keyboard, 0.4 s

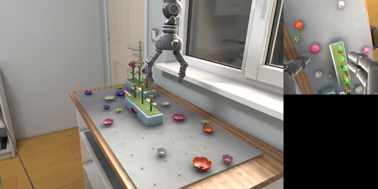R 96 255 887, -8 99 -8, -99 -9 -13, 102, tips 0 -67 177, 15 56 178, -15 60 179. Base. Camera 469, 0 35 94, 100 0 0

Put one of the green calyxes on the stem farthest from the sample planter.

> d57 f33 s6 i1 e16 l1 x29 thumb 0 11 -1 index 0 -14 -14 middle 0 -13 -8
